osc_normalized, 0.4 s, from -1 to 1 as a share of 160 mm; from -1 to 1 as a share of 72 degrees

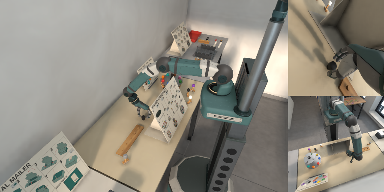R 532 -28 35, -1 10 -100, -100 -9 0, 45, tips 15 17 125, 24 77 126, 7 76 126. Base. Camera 232 1128 1139, 20 -77 -61, -97 -26 1

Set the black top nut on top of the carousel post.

[0.000, 0.002, -0.029, 0.000, 0.000, 0.000, 0.43, 0.000, 0.018, 0.000, 0.000, -0.037, 0.000, 0.000, -0.037, 0.000, 0.000, 0.000, 0.000]
